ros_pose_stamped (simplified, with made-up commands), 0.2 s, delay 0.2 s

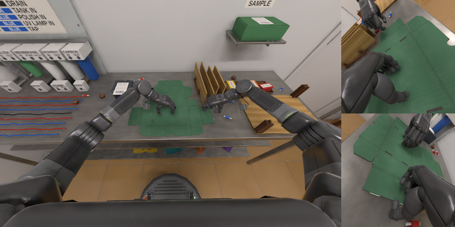R 506 -252 19, 1 6 -100, 16 99 6, 25, tips 16 19 107, 16 74 108, 6 44 74, -10 40 66, -21 39 59. L 503 19 19, 0 -1 -100, -9 100 -1, 57, tips 15 -11 124, 21 -84 126, 4 -83 125, -12 -84 122, -27 -86 109. Base. Head -1 51. Camera 88 -3 574, 59 -1 -81, -2 -100 0
right_pose: {position: {x: 0.5057, y: -0.2517, z: 0.0186}, orientation: {x: 0.080, y: 0.996, z: 0.030, w: 0.004}}
right_gripper: {position: 0.0249}
right_thumb: {thumb_x: 0.0163, thumb_y: 0.0190, thumb_z: 0.1066}
right_index: {index_x: 0.0163, index_y: 0.0743, index_z: 0.1078}
right_middle: {middle_x: 0.0062, middle_y: 0.0436, middle_z: 0.0743}
right_ring: {ring_x: -0.0099, ring_y: 0.0400, ring_z: 0.0662}
right_little: {little_x: -0.0213, little_y: 0.0392, little_z: 0.0595}
left_pose: {position: {x: 0.5034, y: 0.0189, z: 0.0193}, orientation: {x: 0.045, y: -0.999, z: 0.006, w: 0.003}}
left_gripper: {position: 0.0572}
left_thumb: {thumb_x: 0.0146, thumb_y: -0.0112, thumb_z: 0.1244}
left_index: {index_x: 0.0209, index_y: -0.0835, index_z: 0.1257}
left_middle: {middle_x: 0.0042, middle_y: -0.0832, middle_z: 0.1254}
left_ring: {ring_x: -0.0123, ring_y: -0.0838, ring_z: 0.1216}
left_little: {little_x: -0.0275, little_y: -0.0859, little_z: 0.1091}
base: {forward: 0.0000, left: 0.0000, turn_left: 0.000}
head: {pan: -0.017, tilt: 0.895}

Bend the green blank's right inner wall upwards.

right_pose: {position: {x: 0.5049, y: -0.2516, z: 0.0193}, orientation: {x: 0.080, y: 0.996, z: 0.030, w: 0.005}}
right_gripper: {position: 0.0253}
right_thumb: {thumb_x: 0.0161, thumb_y: 0.0196, thumb_z: 0.1067}
right_index: {index_x: 0.0161, index_y: 0.0742, index_z: 0.1079}
right_middle: {middle_x: 0.0065, middle_y: 0.0437, middle_z: 0.0745}
right_ring: {ring_x: -0.0103, ring_y: 0.0401, ring_z: 0.0664}
right_little: {little_x: -0.0207, little_y: 0.0392, little_z: 0.0595}
left_pose: {position: {x: 0.5029, y: 0.0192, z: 0.0071}, orientation: {x: 0.047, y: -0.999, z: 0.006, w: 0.001}}
left_gripper: {position: 0.0573}
left_thumb: {thumb_x: 0.0144, thumb_y: -0.0110, thumb_z: 0.1244}
left_index: {index_x: 0.0209, index_y: -0.0842, index_z: 0.1252}
left_middle: {middle_x: 0.0041, middle_y: -0.0832, middle_z: 0.1253}
left_little: {little_x: -0.0274, little_y: -0.0863, little_z: 0.1090}
